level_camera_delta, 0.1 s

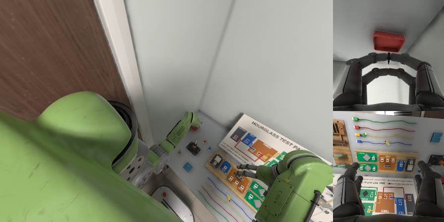R 396 603 84, 0 100 0, -75 0 66, 126, tips 18 -74 147, 18 74 147, -18 74 147, -18 -74 147. L 233 781 534, 35 82 46, -79 0 61, 1, tips 19 9 130, 18 -8 130, -18 -6 129, -18 5 129. Base. Camera 838, 0 77 64, 100 0 0

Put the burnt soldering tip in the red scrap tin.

R500500500500500500500t500500500i500500500m500500500r500500500 L503503503500500500499t500493496i500511493m500509494r500490494 B500500500
